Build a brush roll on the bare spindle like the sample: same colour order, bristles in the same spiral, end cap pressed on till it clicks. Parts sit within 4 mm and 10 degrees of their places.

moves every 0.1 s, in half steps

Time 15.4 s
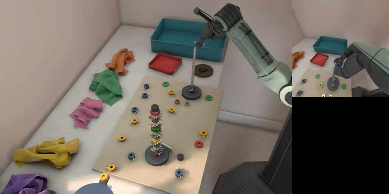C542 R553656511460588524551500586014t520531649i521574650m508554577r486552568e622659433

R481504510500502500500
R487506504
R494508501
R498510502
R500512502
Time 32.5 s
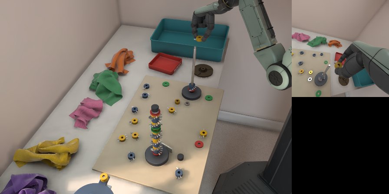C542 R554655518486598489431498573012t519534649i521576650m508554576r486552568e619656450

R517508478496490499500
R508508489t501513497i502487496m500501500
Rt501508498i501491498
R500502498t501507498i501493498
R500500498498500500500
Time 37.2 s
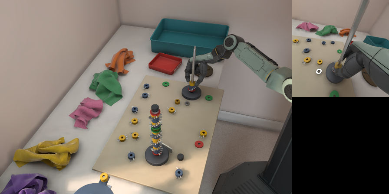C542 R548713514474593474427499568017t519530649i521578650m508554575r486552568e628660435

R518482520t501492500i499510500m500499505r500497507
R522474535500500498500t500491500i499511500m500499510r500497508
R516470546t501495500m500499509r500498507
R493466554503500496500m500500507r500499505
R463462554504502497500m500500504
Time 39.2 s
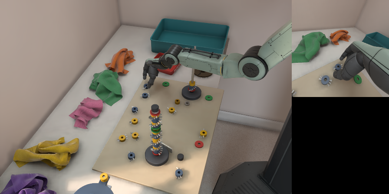C542 R494720527467594490472500596032t520521649i519592650m508552589r487548579e592647456

R502510502
hold
hold
hold
R499506504t499505500i500495500
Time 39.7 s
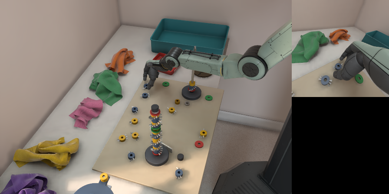C542 R494723527465593490473500596032t520521649i519592650m508552589r487548579e592647456

R499514506t499506500i500494500
R499518506t500506500i501494500
R499520506t500506500i501494500
R499516504t500505500i500494500
R500512502t500506500i500494500
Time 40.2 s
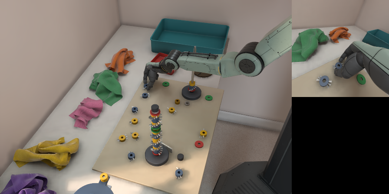C542 R493728529465593490473500596018t519530649i520582650m508552589r487548579e590645458

Rt500506500i500494500
R502504498t500507499i501494500
Rt500507499i501494500
R500504500t500503499i501498500
Rt500508498i501493498m500500499r500500499
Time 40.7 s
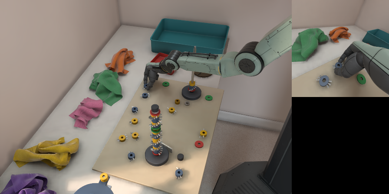C542 R493728529465593490473500596013t520532650i521577651m508552590r487548579e589644458

Rt501514496i502488496m500500496r500500497
Rt501519495i502485495r500500496
R500500500m500500496
R500486500m500500496r500500497
R500466498t502515496i502488496m500500496r500500497
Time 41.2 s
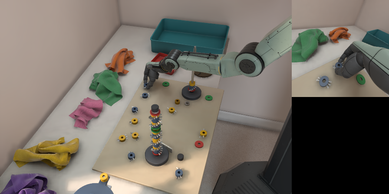C542 R493726529465593490473500596011t519534649i521576650m508552583r487548575e590645458

R505442495500498500500t502510498i501492498m500500496r500500497
R513426490500496498500t502508498i500493498m500500496r500501497
R522420485500496498500t502509498i500491498m500500496r500501497
R529418482t502511497i501489497m500500496r500501497
R535414482500496500500t502513497i502488497m500501497r500501497
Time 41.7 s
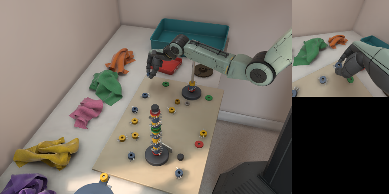C542 R498707526466594490471500596012t519534649i521577650m508552578r487549570e599651452

R543410481500494500500t502514497i502486496
R551408482498492500500t502515496i502485495m500501499r500501498
R556410487498492500500t502516496i502484495r500502499
R560412490498490500500
R564414492498486498500
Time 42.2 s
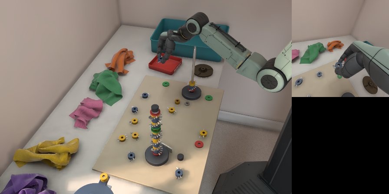C542 R514680521467593488464499593012t519534649i521576650m508554576r487552567e608655447

R567416497498484498500
R569418499498482500500
R571420495498478500500
R575424494500474498500
R580438490498474500500
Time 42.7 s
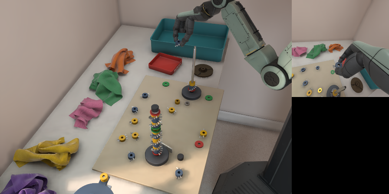C542 R534658520470594482446499584012t519534649i521576650m508554576r487552567e613655450

R583456485498474500500
R580478486498478500500
R576502492498486500500
R561514498
R540514501
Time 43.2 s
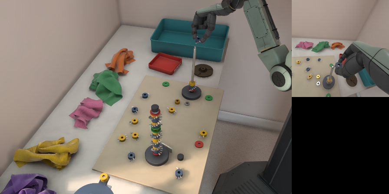C542 R553656517472593478436499577012t519534649i521576650m508554576r487552567e621657449

R520508505498498498500t503514497i502487497
R508504503t503509498i501492498
Rt502507498i501493498
hold
Rm500500501
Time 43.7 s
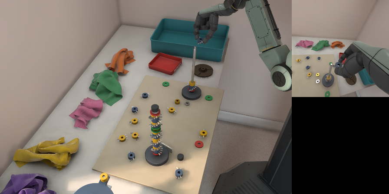C542 R555656518473593477435500576012t521534649i521577650m508554576r487552567e622657449

Rt501508499r500499501
hold
hold
hold
R493500493
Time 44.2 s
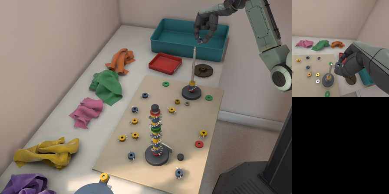C542 R555656518473593477435500576012t521534649i521577650m508554577r487551568e622657449

R482500486502502502500
R476502483
R476504483502502500500
R483504488502502500500
R489506492
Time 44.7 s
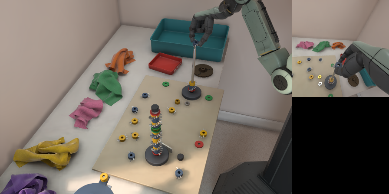C542 R549657514472594479436498577012t521534649i521577650m508554577r487551568e622658446

R494508497
R498508498
R498512498
R500516500
R500516500
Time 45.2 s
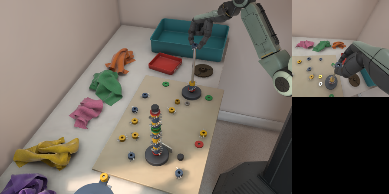C542 R549661513472593479436499577012t521534649i521577650m508554577r487551568e623658444

R500516500
R500528500502502500500
R500546500
R500564498
R500578500
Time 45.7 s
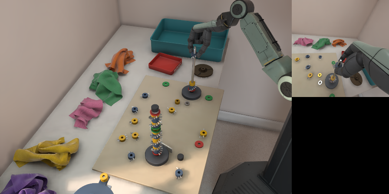C542 R549673513472594479437498578012t521534649i521577650m508554577r487551568e626659439

R500590500t500509498i501491498
R500598500t500511497i502489497r500501499
R500598500t500513497i502488497m500500499
R500594500t501514496i502486496
R500580500t501515496i502485496
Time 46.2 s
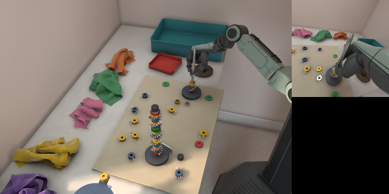C542 R549699513472594479437498577012t520534649i521576650m508554576r487552567e630660431

R502564500t501516496i502484496
R502548500t502516496
R500534500t502511497i502489497
R500518500t501513497i502487496
Rt501508498i501492498m500501500
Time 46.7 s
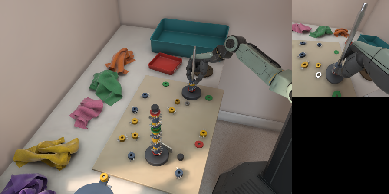C542 R549709513471594479437498578012t520534649i521576650m508554576r487552567e631660430

Rt501508498i501493498
Rm500500501
Rt501506499i501494499
R500500500t500502500i500498500m500499500
R500502500t500499500i499500500m500500499
hold
Rt500499500i500501500
R500500500t500499500
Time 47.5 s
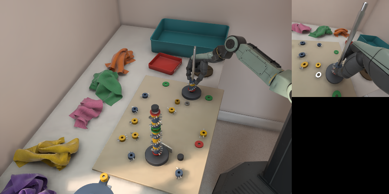C542 R549709513471594480437498578015t520532649i520578651m508554575r487552567e631660430

R502496500t500497500i500503500
R511488508t500494499i499507499m500499503r500498503
R522482517500498500500t500492499i499509499m500498508r500497507
R538476521497494504500t500490500i499511500m500498509r500497508
R552474517493492505500t500494500m500499508r500499507
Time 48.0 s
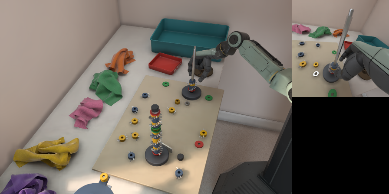C542 R553706516471593478436498576027t520524648i519588650m508552582r487549574e630660431

R559472494491486507500i500504500m499501506r500500505
R555470463491480509500m499501505r500500504
R539470432489474511500
R519472414487470508500
R494478406487466506500
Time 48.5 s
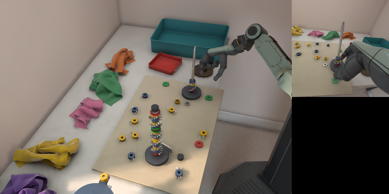C542 R566697504469588464422498562032t520521648i519592650m508552589r487549580e633660427

R470482407489464505500
R451486411492462503500
R438490415492462503500
R427490422494464501500
R419492425494464501500
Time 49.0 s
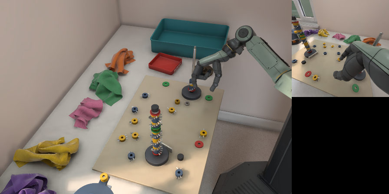C542 R555694482480585451407499535032t520521648i519592650m508552589r487549580e632660427

R413492428496464501500
R412492432498466502500
R410494434498466500500
R408494436500466500500
R405492437502468502500
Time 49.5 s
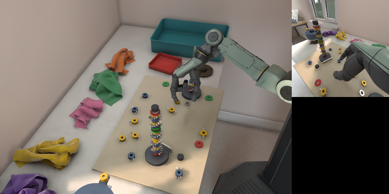C542 R530692461501584446400500499032t520521648i519592650m508552589r487549580e621659437

R405492437502468502500
R405492437502468500500
R405490437502468500500
R406490435502468502500
R406490435504468503500
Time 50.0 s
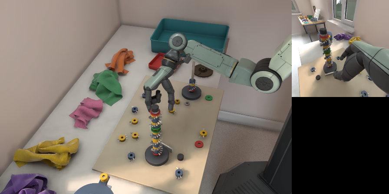C542 R506689444517585450405500468032t520521648i519592650m508552589r487549580e598652445

R406490435506468503500
R410490436505468505500
R417492441503470504500
R424494446503474504500
R439494456505480505500
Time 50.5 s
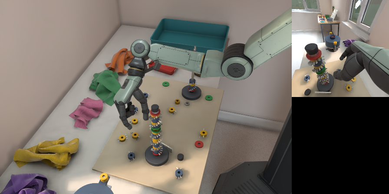C542 R483687428529587460419500441032t520521648i519592650m508552589r487549580e570636446

R454496466506484503500
R473498478502490502500
hold
hold
hold
